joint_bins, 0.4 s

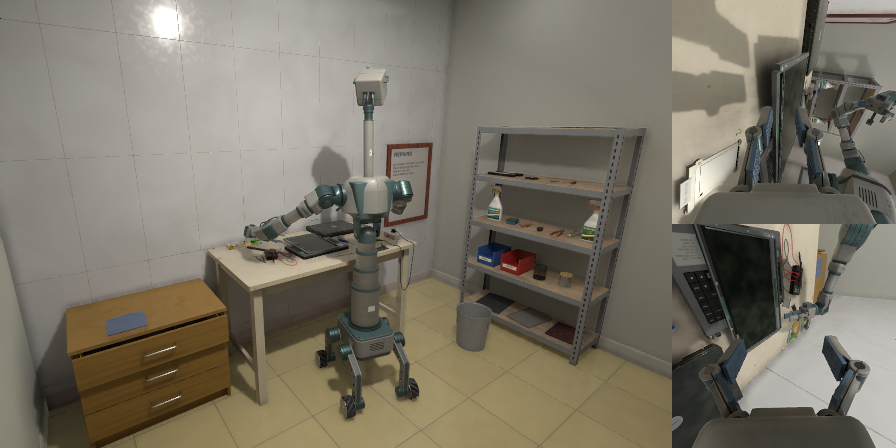R joints 60 27 -48 102 -81 77 -130, 454 32 1009, -17 79 -58, -13 57 81, 94. L joints 31 51 -28 58 -51 84 -11, 503 369 807, 19 -92 -34, 8 -33 94, 30. Torso joints 331. Base. Camera -1733 850 1532, 90 -35 -27, -36 -93 0

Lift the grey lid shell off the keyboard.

127 122 124 127 122 124 130 249 128 121 125 127 125 122 126 80 128 128 128 128
